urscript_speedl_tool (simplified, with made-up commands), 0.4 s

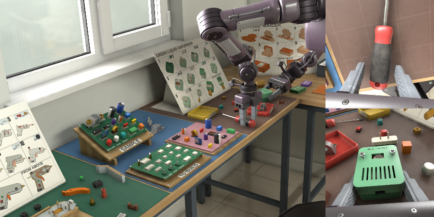R 440 720 1983, -81 45 -38, -42 0 91, 66. L 307 713 1677, 0 100 0, 82 0 57, 50. Base. Camera 1478, -2 36 93, 100 6 0

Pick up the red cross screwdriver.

right: speedl(in_tool([0.000, 0.000, 0.000, 0.00, 0.00, 0.00]), a=5)
right: rq_move(126)
left: speedl(in_tool([-0.002, 0.001, 0.021, 0.00, 0.00, 0.00]), a=5)
left: rq_move(139)
set_base([0.000, 0.000, 0.000])
